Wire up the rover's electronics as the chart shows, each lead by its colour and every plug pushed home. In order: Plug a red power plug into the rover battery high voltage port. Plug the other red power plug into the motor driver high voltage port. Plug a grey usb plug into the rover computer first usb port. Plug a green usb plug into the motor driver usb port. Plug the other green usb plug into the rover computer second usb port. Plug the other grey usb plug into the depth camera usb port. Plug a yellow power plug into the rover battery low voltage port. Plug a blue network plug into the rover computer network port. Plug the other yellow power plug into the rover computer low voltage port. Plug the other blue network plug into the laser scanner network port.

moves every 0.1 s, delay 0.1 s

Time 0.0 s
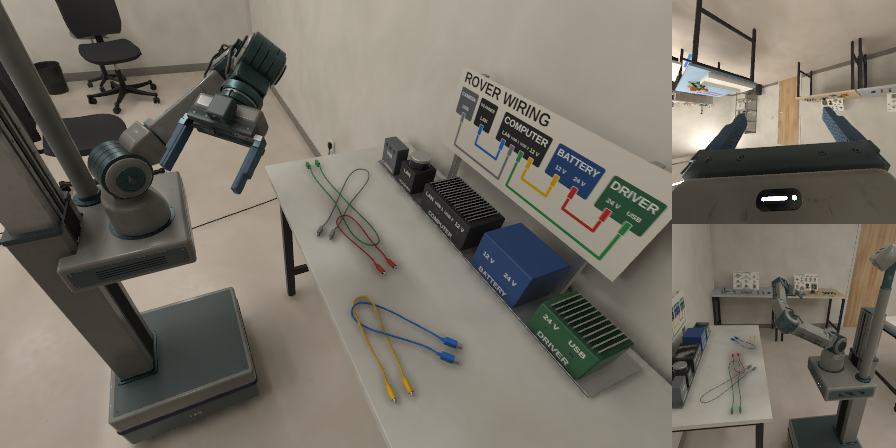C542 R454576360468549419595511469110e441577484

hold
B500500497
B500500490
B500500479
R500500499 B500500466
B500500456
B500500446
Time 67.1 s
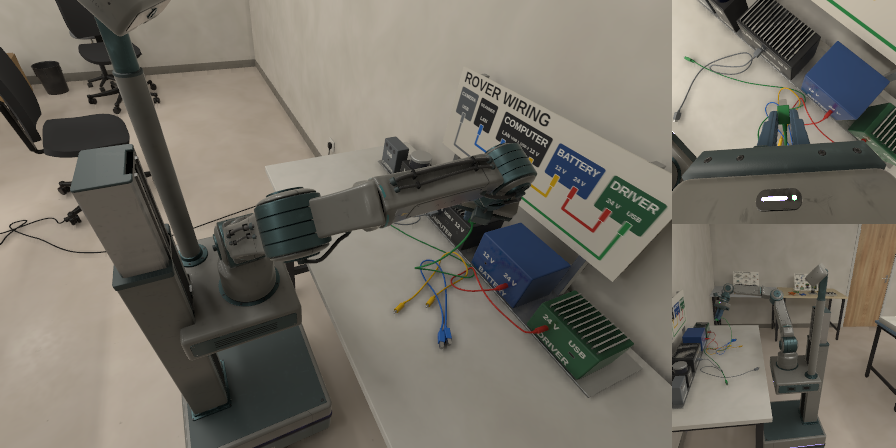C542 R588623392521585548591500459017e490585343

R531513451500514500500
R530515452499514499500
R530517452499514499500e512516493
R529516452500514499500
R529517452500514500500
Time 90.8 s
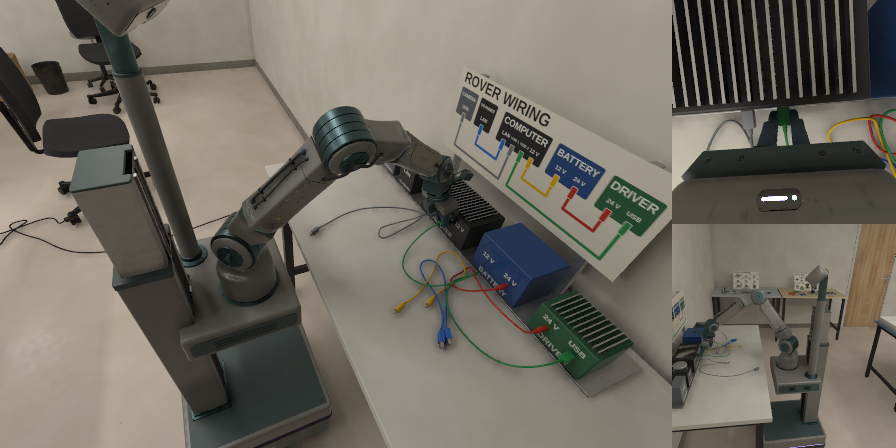C542 R592671447536592514537500407017e509576392

R500499500
hold
R499499500501500499512
hold
hold
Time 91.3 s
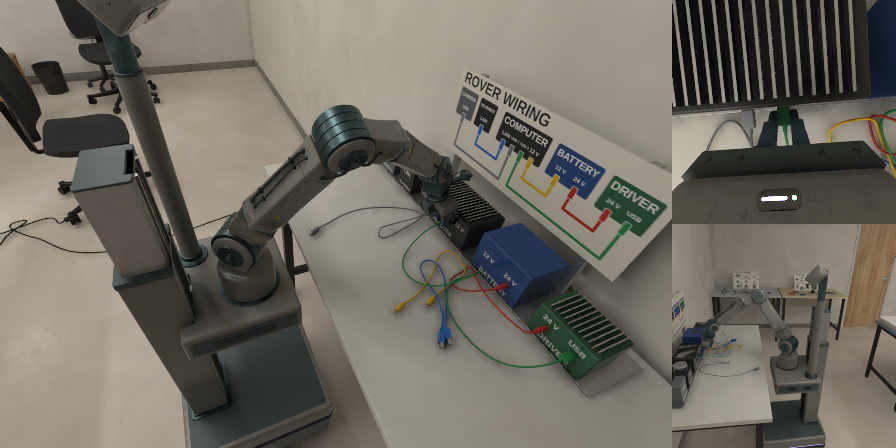C542 R592671447537592515537500407017e508575392

hold
hold
hold
R499499499
R493489497499502500500e491493498
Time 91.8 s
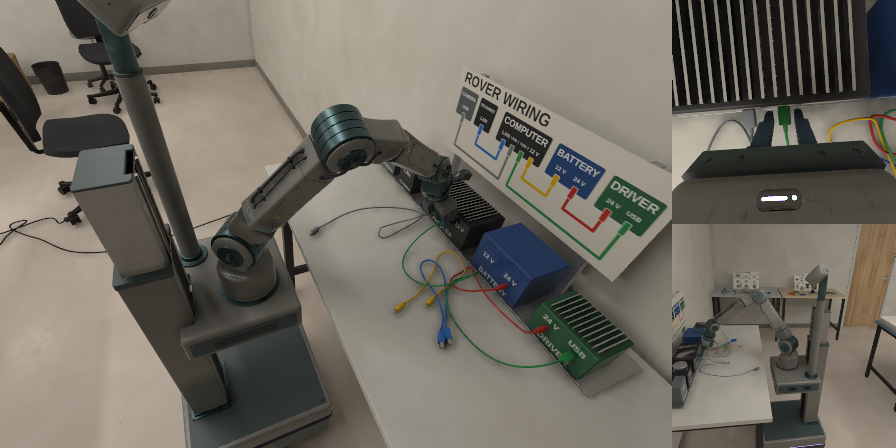C542 R592671447538591515537500407029e508575392

R484480495498507500495e479485502
R472479493496518499500
R463486493495530498500
R458492492493536497500
R457495491493538498496
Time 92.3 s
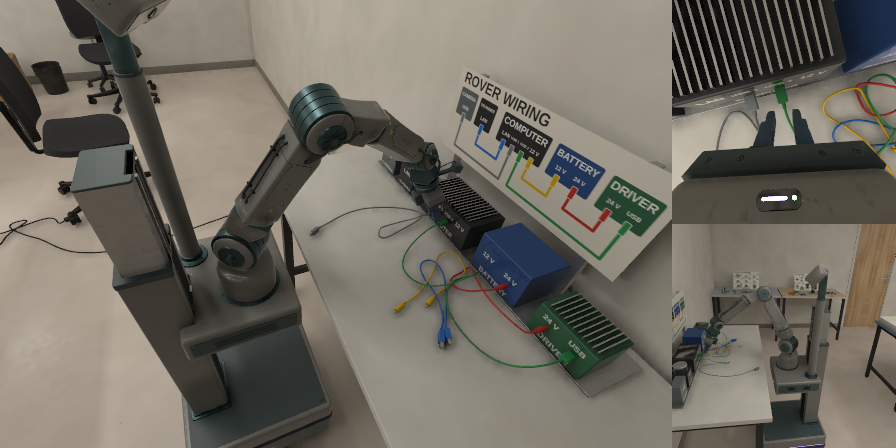C542 R581664445540591502514496401024e496566398

R456498491492538500500
R455500492492539501500
R454501492492539502500e500501515
R453502493492538503500
R452503494493538504500
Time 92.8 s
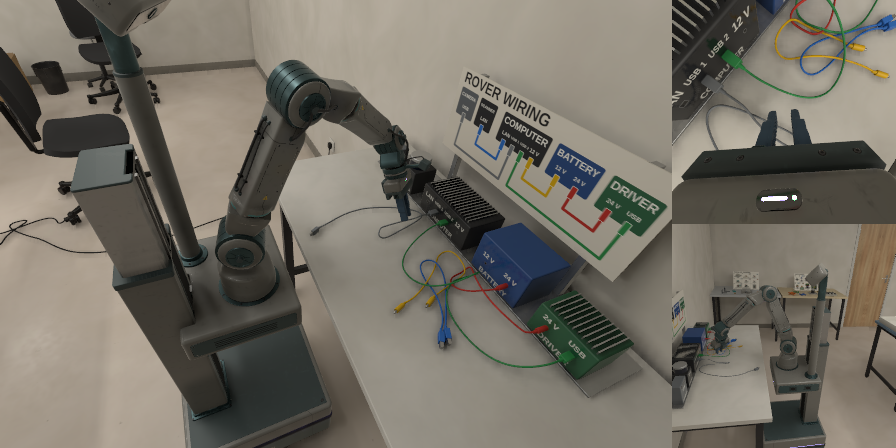C542 R556663441527589463445483419020e487563412

R451504495494538505500
R451503496494539506500
R451502497495539507500
R451503498496538507500
R450505499497538508500
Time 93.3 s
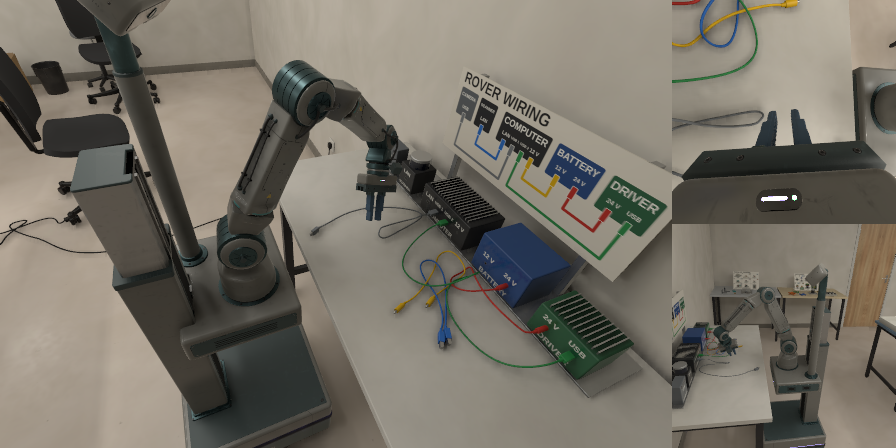C542 R532664439488585449409470472020e489564416

R451507500498539508500e504501495
R452509502499539508500
R454512502500538508500
R457514504501537508500
R465514504502532507500
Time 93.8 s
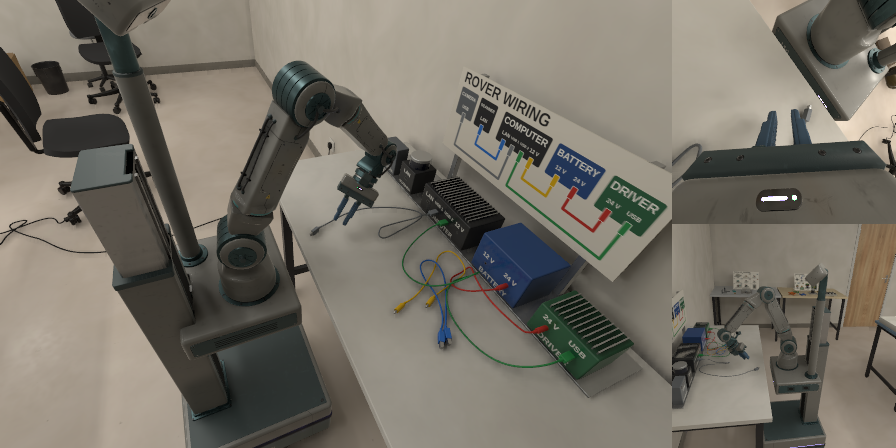C542 R509668439452580465413460528020e489564413

R474511503503524505500
R486506502502514503500
R495502501
hold
hold
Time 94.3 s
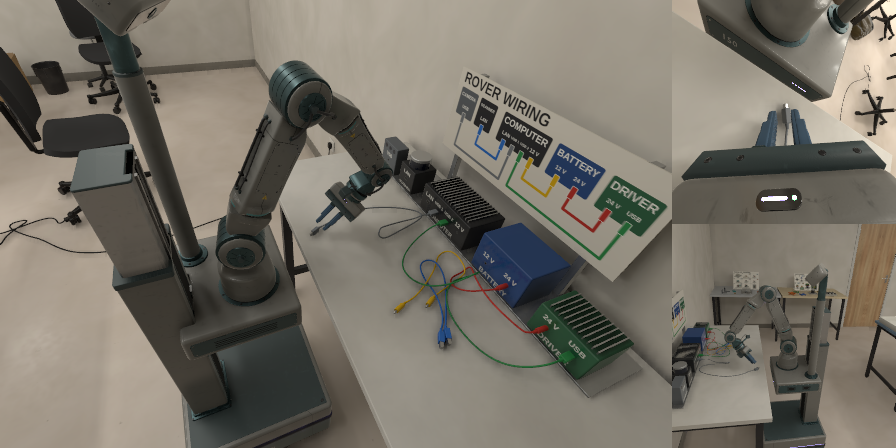C542 R498673441437577488431453555020e488563411

hold
R496506503
R493511505
R494515505
R497515503
R498514502
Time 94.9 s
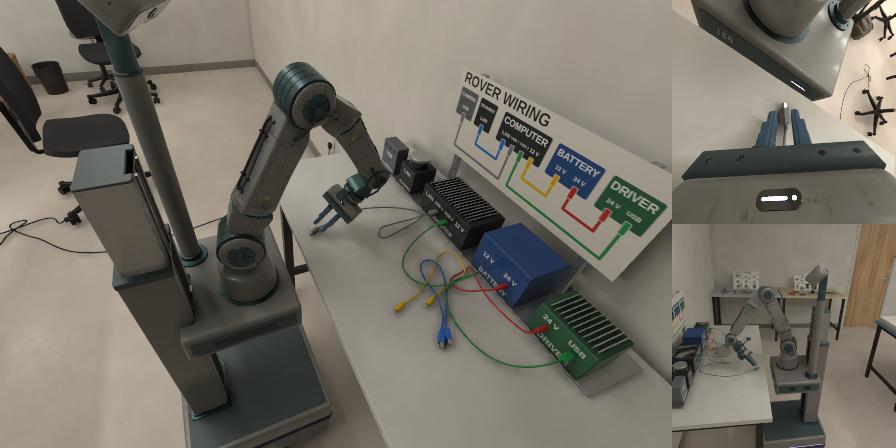C542 R496677443437577488431453555020e491565412

R498511501
R496506502
R494505504
R492505506499500498500
R493505505498500497500
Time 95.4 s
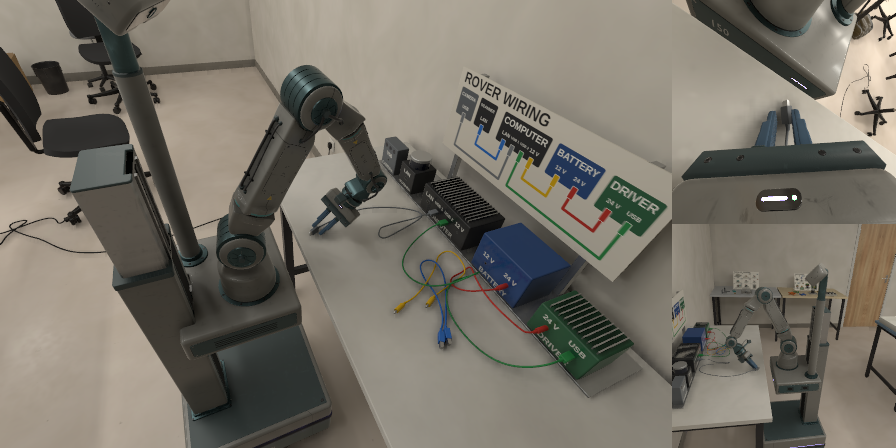C542 R494680444437576488432452555021e493566414

R493504505496500495500
R492503505495500492500
R493504505492500489500
R495505503490500487496
R497505502491499488500
